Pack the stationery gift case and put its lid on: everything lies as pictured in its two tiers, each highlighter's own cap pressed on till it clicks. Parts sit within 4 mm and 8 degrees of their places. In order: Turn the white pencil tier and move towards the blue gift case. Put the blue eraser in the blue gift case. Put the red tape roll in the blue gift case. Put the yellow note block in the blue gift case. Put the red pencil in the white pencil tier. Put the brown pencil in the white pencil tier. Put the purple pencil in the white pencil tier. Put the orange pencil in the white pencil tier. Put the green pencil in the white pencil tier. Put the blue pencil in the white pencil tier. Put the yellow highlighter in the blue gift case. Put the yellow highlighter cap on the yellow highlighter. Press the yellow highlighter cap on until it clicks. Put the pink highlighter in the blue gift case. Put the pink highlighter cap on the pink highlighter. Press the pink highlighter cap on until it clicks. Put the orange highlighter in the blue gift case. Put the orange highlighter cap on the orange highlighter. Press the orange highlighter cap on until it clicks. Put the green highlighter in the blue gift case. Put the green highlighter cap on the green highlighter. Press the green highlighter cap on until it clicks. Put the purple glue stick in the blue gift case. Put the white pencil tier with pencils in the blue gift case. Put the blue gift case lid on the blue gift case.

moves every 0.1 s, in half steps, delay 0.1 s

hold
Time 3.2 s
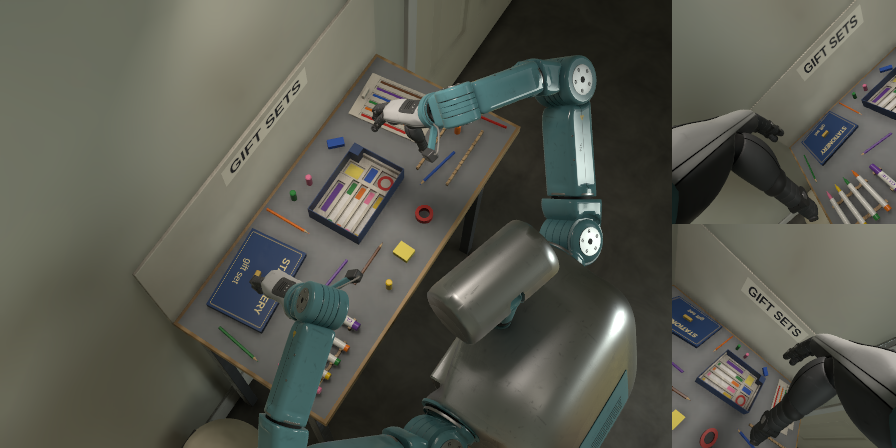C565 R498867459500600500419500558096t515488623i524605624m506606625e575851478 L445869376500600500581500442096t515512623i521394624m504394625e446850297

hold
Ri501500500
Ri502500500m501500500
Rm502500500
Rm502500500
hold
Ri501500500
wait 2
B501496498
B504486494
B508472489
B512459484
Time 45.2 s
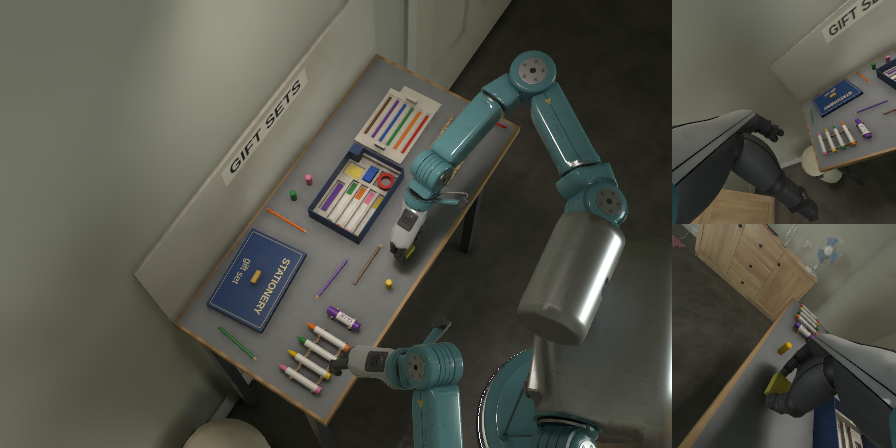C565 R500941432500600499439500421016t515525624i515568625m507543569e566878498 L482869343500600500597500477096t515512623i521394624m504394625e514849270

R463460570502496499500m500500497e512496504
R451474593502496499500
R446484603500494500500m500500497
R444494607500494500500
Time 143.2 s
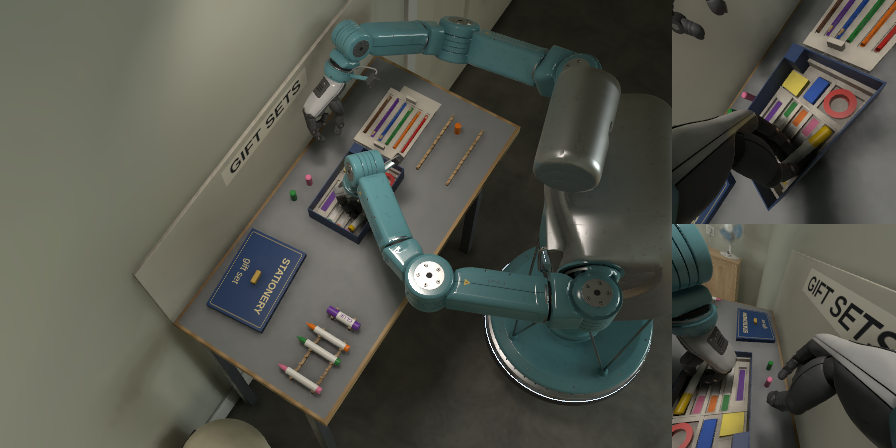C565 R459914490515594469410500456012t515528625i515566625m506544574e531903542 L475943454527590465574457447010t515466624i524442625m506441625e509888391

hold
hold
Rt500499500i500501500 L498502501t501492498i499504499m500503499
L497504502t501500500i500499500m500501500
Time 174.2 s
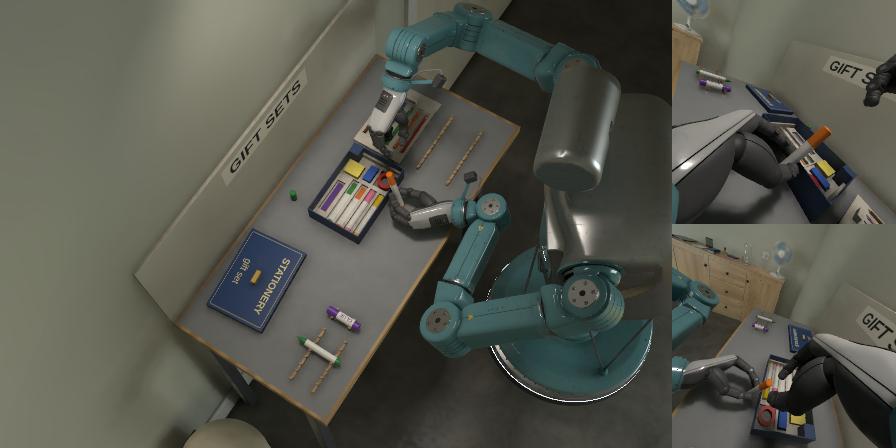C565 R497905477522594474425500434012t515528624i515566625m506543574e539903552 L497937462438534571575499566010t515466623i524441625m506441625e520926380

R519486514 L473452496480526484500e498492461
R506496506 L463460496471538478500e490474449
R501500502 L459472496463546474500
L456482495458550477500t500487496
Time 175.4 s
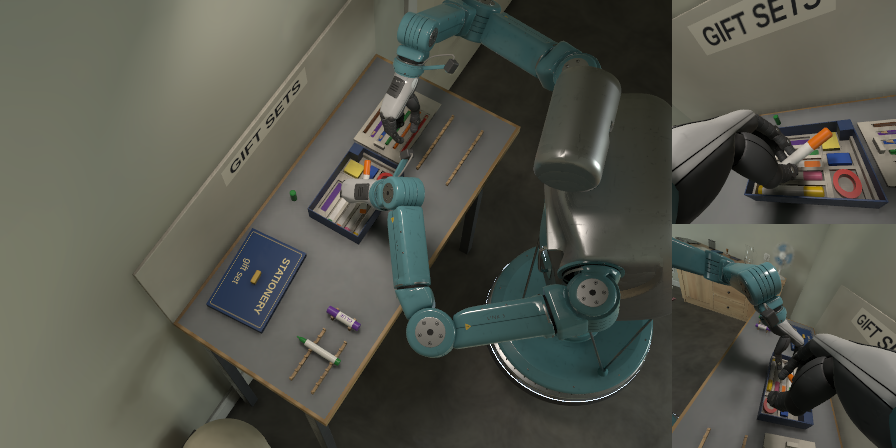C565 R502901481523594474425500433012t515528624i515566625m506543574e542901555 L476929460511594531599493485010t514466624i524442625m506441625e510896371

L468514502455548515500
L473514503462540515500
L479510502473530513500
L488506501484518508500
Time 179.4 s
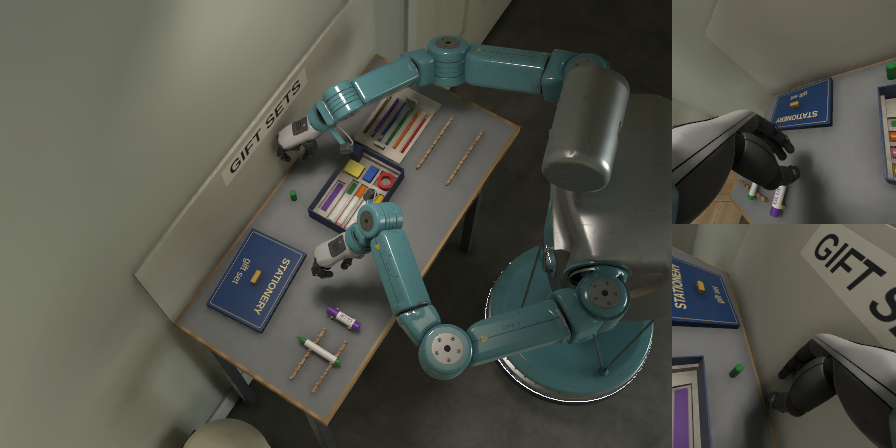C565 R438928481492600500401492490011t515527624i515567625m507540570e522901525 L461926412503600497595498532019t515470624i524436625m506436625e513886355

hold
Rm500503503
R491498508m500503503
R494496506t501501500i500499500 L496502501500498500500t500501500i500499500m500499500
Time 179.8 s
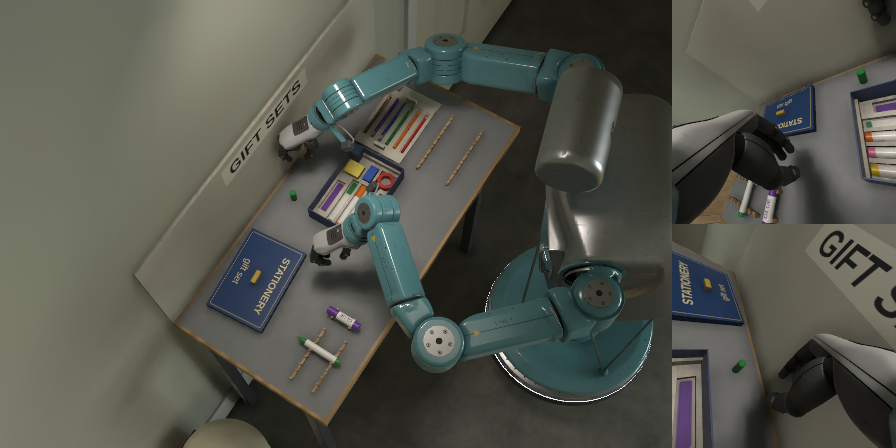C565 R440928483495600500401495486013t514527624i515568625m506541572e523901528 L461928422505600495599496515019t515470624i524436625m506436625e511886360

R502490499t501505499i501494499m500502501 L495496489500494500500
R507484486497504495500t501511498i501489498m500502499 L493494471501486502500
R511486462496504493500t500499500i500501500m500501499 L492498452501476502500
R506500441497504492500t500496501i499504501m500501502 L490508435501466502500
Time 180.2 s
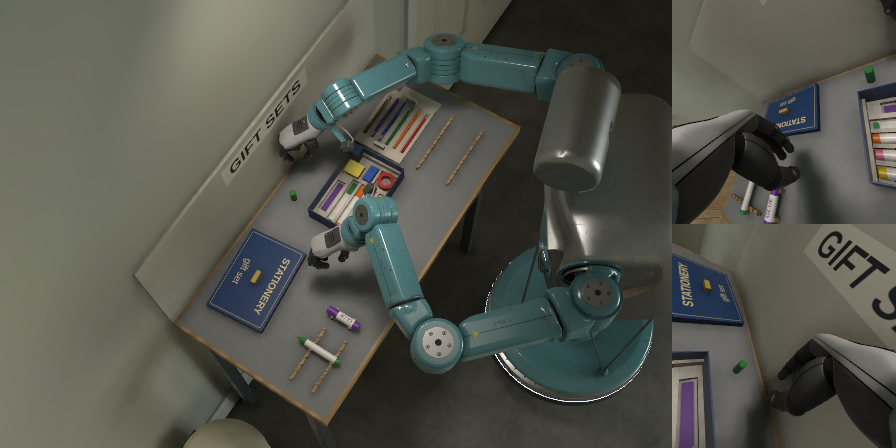C565 R441927482497600499401496487007t515531623i516563625m506543572e523901528 L460927419505600496598496520020t515471624i524435625m506436625e512886359

R488526436500506493500 L486520418501458502500
R471542445501506494500 L483528406502452503500
R467546469499506496500m500500501 L482532397502448503500e517512460
R472538490 L482534397501448504500
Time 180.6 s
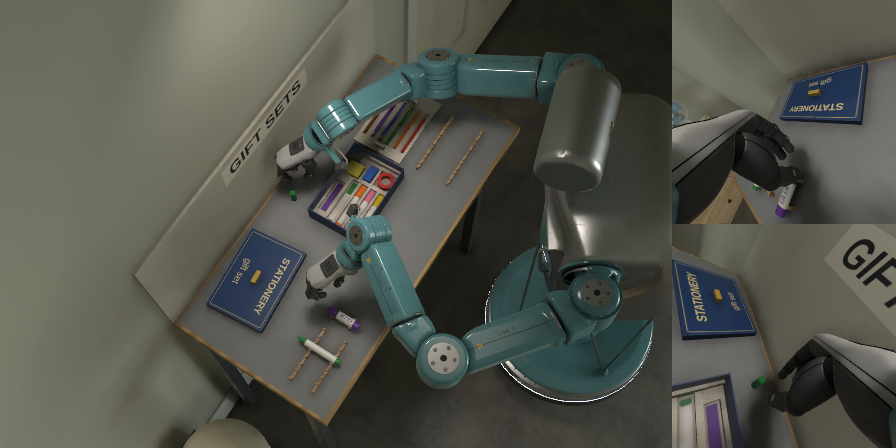C565 R439931470502600498400501491013t515527624i515567626m506544574e519900516 L458931403504600498588497547021t514471624i524435625m506435625e514889352

R482524502 L484532403501450504500
R491512501 L486532413501454504500
R497504502 L490526430499464503500
L491518451498474501500
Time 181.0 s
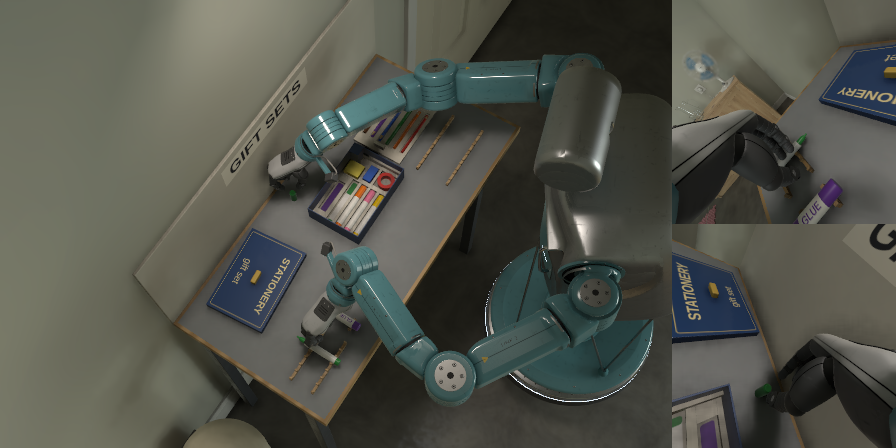C565 R435937469502600498400502493013t515527624i515567626m506544574e519901511 L454938380501600501563499578021t514471624i524435625m506435625e518893344

L494510470498484501500
L497506485
hold
L500502500500500500500
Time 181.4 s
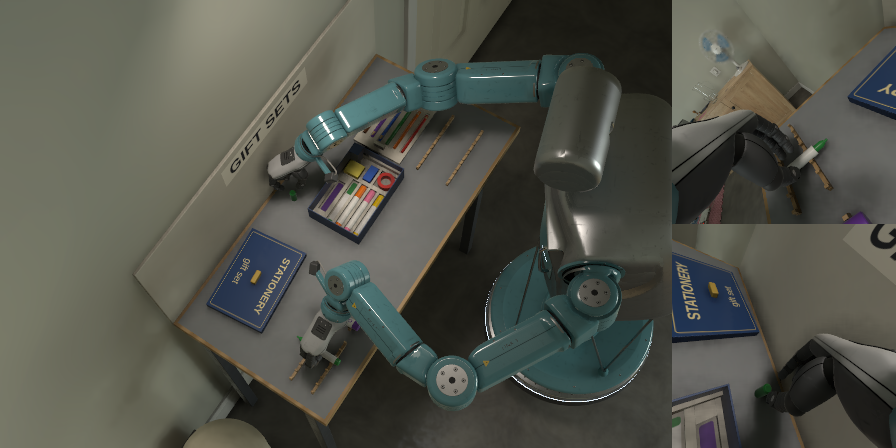C565 R435937469502600498400502493013t515527624i515567626m506544574e519901511 L453941375500600500555500584021t514471624i524435625m506435625e518894344

hold
hold
R502512496 L501506502
R504522495503498501500 L503512501
R506526494504498502500 L503516501
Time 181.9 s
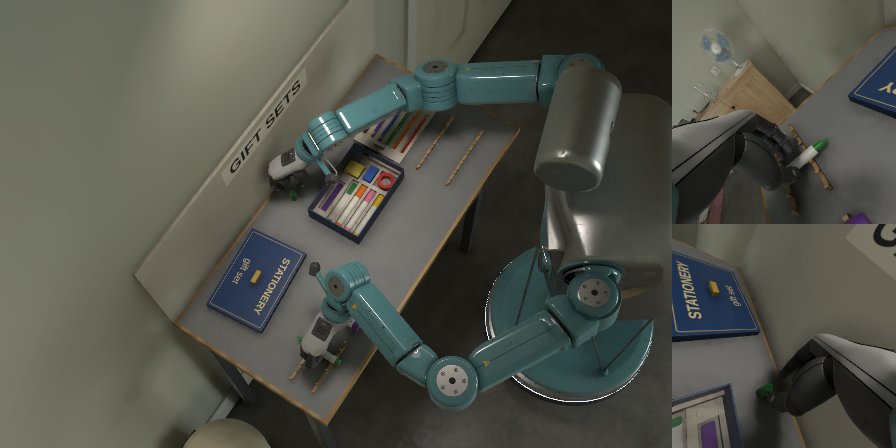C565 R435939469502600499400502492013t515527624i515567626m506544574e519902511 L453942375500600500555500584021t514471624i524435625m506435625e518894344

R504524495503498505500 L502514499
R503522498 L502512499e502498496
R500518500 L500510500
R500512500 L500506500
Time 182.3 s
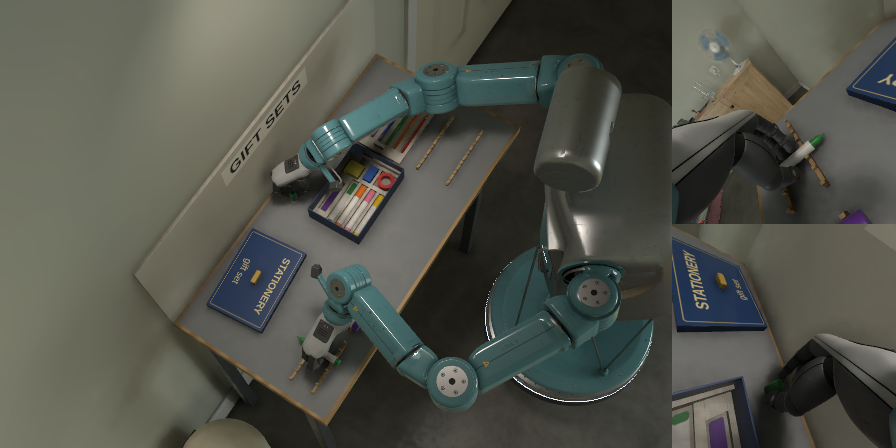C565 R436943468500600500400500491013t515527624i515567626m506544574e520904512 L453944375500600500555500584021t514471624i524435625m506435625e519895343

R500508500
R500504500 L500502500
hold
hold
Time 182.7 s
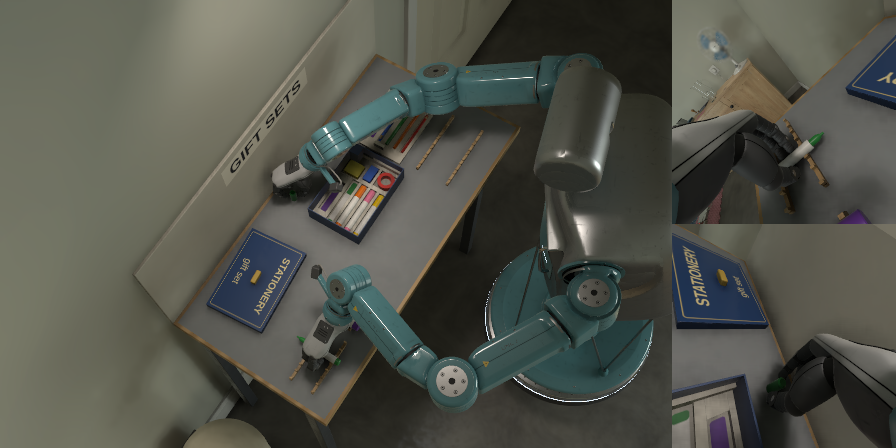C565 R436945468500600500400500491013t515527624i515567626m506544574e520905511 L453945375500600500555500584021t514471624i524435625m506435625e519895343

hold
Rt500505500i500494500 Lt501495500i500505500m500505500
hold
Ri501494500 Li500505500m500505500
Rt500504500i501494500 Lt500496500i500505500m500505500
Rt500504500i501494500 Lt500497499i500502499m500502499
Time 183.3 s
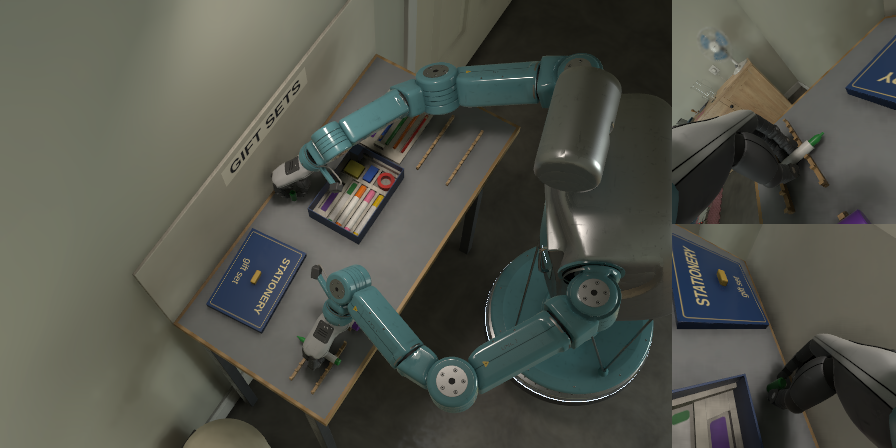C565 R436945468500600500400500491006t515532624i516561626m506544574e520905511 L453945375500600500555500584013t515467625i524439626m506439626e519895344

Ri501494500 Lt501491497i499504498m500504497
Rt500504499i501494498m500500499 Lt501485495i498506497m500506496
Rt501510496i502489495m500500497 Li498507498m500507497
Rt501516494i502485493 Lt501486495
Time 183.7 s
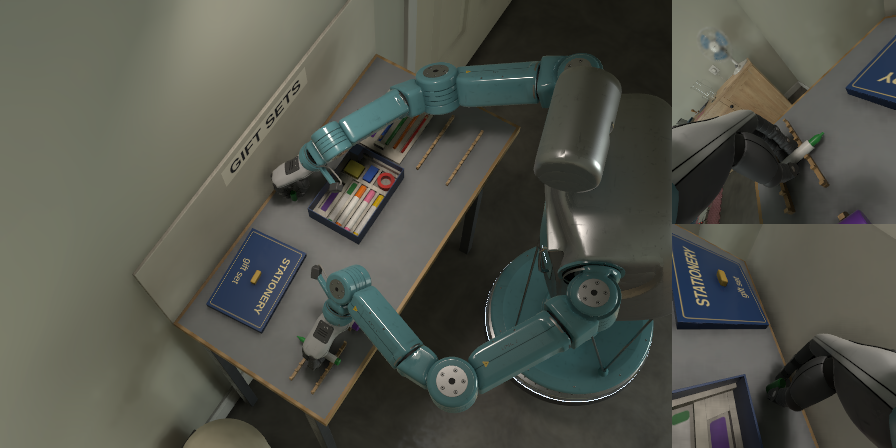C565 R436944468500600500400500491004t515532625i516558626m506544574e520905511 L453945375500600500555500584011t515466624i524440625m506440625e519895344

Rm500500497
Rt501516495m500500497 L500490500m499507497
Rt502516495m500500497 L500474500
Rm500500497 L501460512502504506500
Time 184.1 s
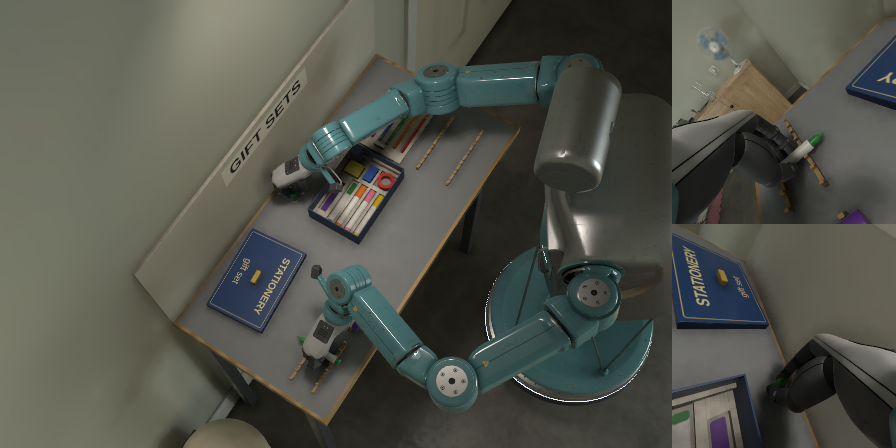C565 R436945468500600500400500491002t515533624i516557625m506544570e520905511 L453944375500600500555500584010t515465624i523440625m506440625e519894343

L502454532510510515500
Rm500500497 L502458557519518526500
L502468578527528533500
L501480595534534537500e516514477
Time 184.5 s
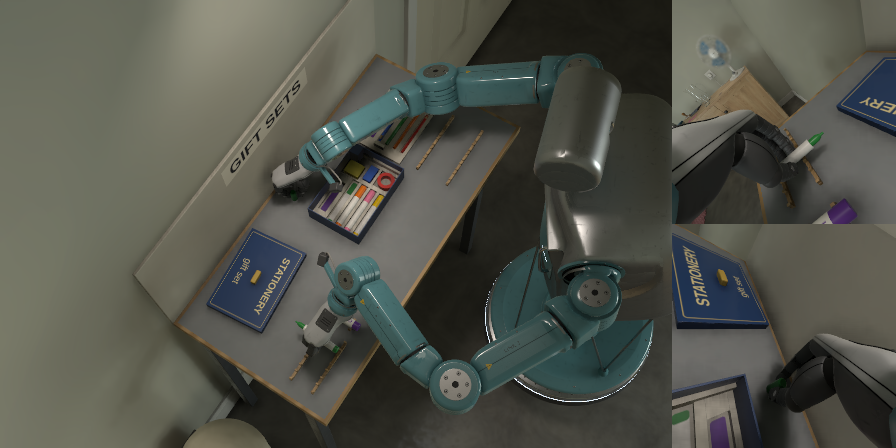C565 R436944468500600500400500491002t515533624i516557625m506544567e520905511 L453935384487599510563500578010t515465624i523440625m506440625e520893340

Rm500500497 L502490600540536538500e517520479
R500492500 L500496601543536536500
R500478500 L499500599544536533500
R502458499 L497502600547536531500
